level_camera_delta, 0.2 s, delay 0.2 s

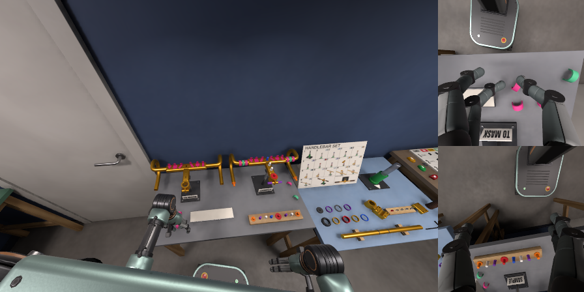R 287 748 43, -2 100 -1, -100 -2 5, 126, tips 0 -75 146, 12 74 147, -12 74 147. L -206 819 194, 5 99 -16, -100 5 -2, 35, tips 0 17 145, 12 -52 147, -12 -17 147. Base. Head 6 47. Camera 1693, 0 73 68, 100 0 0

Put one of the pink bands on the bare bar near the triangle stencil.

R501501500500500500500i500500500m500500500 L501500500500500500501t500500501i500500500m500500500 B486539499
